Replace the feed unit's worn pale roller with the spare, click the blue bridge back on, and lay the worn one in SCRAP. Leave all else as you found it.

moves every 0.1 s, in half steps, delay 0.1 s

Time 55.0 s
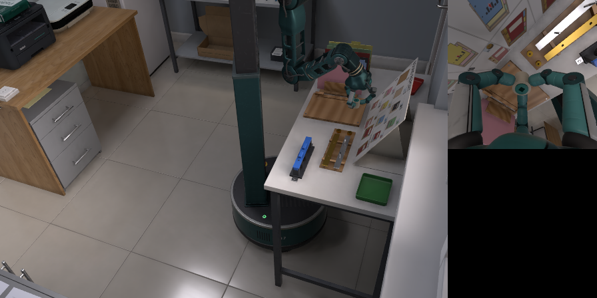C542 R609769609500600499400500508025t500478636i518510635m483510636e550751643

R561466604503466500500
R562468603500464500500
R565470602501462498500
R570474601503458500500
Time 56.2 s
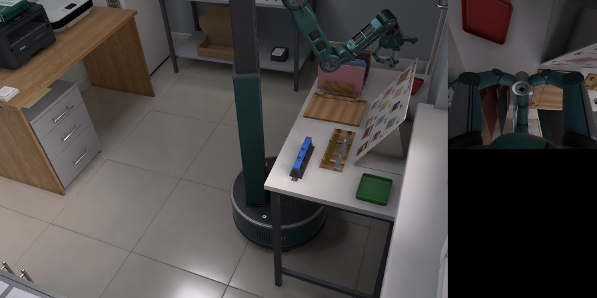C542 R658767666499600499429498430025t500478636i518510635m483510636e589741648

R593572542502470497500
R585578536502474497500
R572578527502480497500
R556576518501484496500
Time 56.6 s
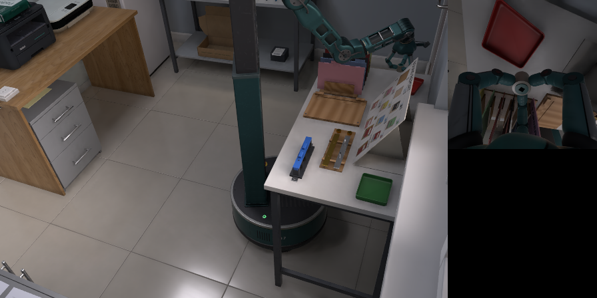C542 R676783675498600500443499418025t500478636i518510635m483510636e601732651

R537562509501490496500
R522544503501494498500
R510524500
R504510498
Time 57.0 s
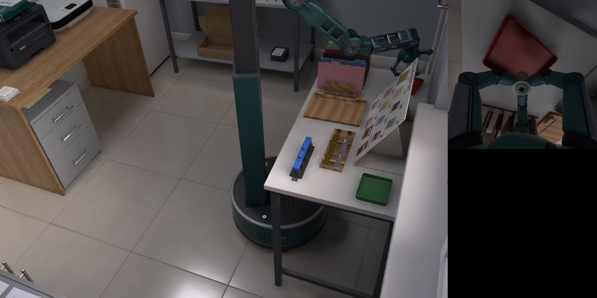C542 R681793676499600500448499415025t500478636i518510635m483510636e607727652

Rt500505498i493494495m507495495
Rt500503499i494495496m506495496
Ri494495496m506495496
R503506500i494495496m506495496
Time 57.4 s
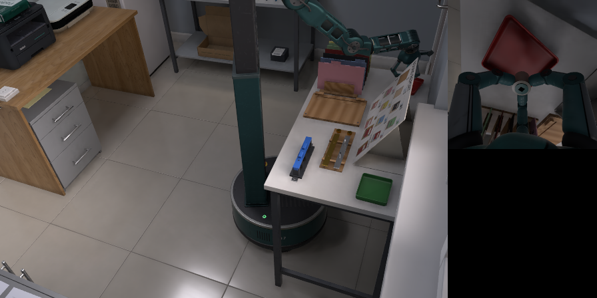C542 R681793676500600500448500415025t500478636i518510636m483510636e607727652

R504518501t500504498i494495496m506495496
R506530499i494495496m506495496
R506542499i494495496m506495496
R504540501i494495496m506495496
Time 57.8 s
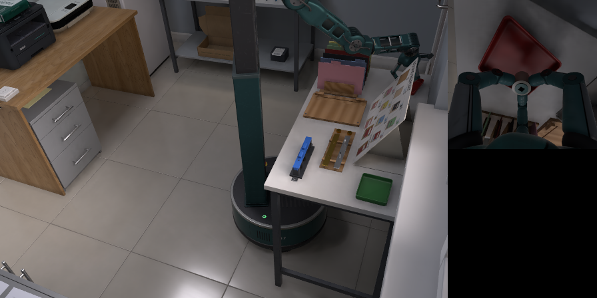C542 R682799676499600500448500415025t500478636i518510636m483510636e610725653

R502528501i493494495m507495495
R500514500t500506497i492494494m508494495
Rt500504498i494495496m505495496
Ri494495496m505495496
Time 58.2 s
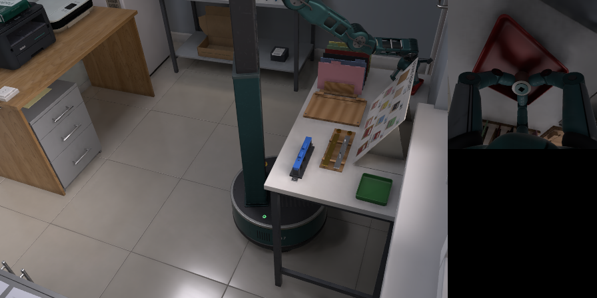C542 R682803676499600500448500415025t500478636i518510635m483510636e612722653

Ri494495496m506495496
Ri494495496m506495496
Rt500502499i497497498m503497498
Rt500500501i499500500m501500500
Rt500499500i501500500m499500500
Rt500498500i501501500m499501500
Rt500498499i502501499m498501499
